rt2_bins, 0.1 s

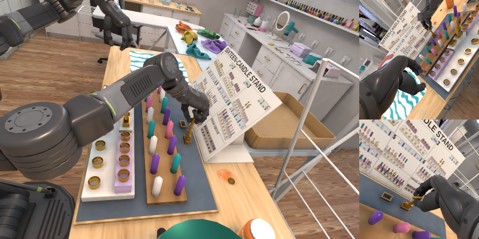R 708 -29 110, 17 0 -99, 99 -1 17, 7, tips 15 33 125, 24 54 126, 6 55 126, -10 40 66, -21 39 60. L 447 255 216, 0 0 -100, -91 42 0, 29, tips 15 -25 124, 23 -69 126, 7 -69 126, -10 -40 66, -21 -39 59. Base. Camera 492 -510 508, 26 74 -62, 96 -17 20

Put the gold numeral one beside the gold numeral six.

0 125 129 144 128 128 128 255 128 129 127 128 127 128 128 128 128 128 128 127 128 128 127 128 128 128 128 128 128 177 128 128 128 128 128 128 128 128 128 128 128 128 128 128 128 128 128 128
